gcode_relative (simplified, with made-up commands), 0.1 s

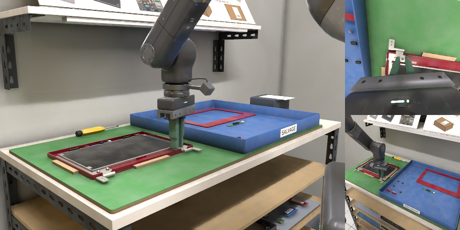R 513 -204 830, 0 0 -100, 10 100 0, 13. Base. Camera 179 532 1064, 42 -89 -20, -91 -42 0

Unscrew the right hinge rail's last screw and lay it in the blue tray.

G91 G1 X-0.1 Y0.1 Z-0.7 A0.0 B0.0 C-0.1 S0.0
